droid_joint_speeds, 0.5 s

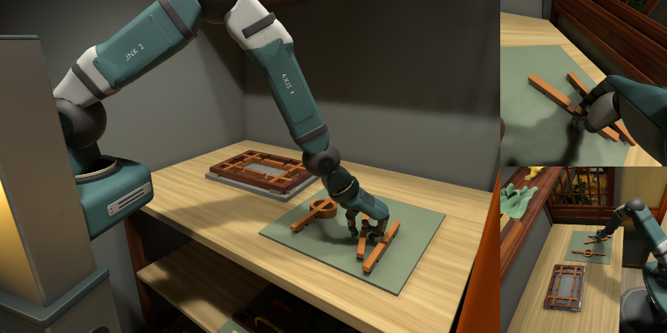R joints 64 48 106 -10 27, 341 -513 30, 26 9 -96, 8 -99 -7, 12, tips 15 28 124, 16 66 126, 6 44 74. Torso joints 654. Base. Camera -347 -526 452, 86 37 -36, 38 -92 -3

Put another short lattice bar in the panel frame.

[0.00, 0.01, 0.00, -0.01, 0.00, 0.95, 0.000, 0.008, -0.001, 0.000, -0.011, -0.002, 0.000, 0.000, 0.000, 0.000, 0.000, 0.000, 0.000]
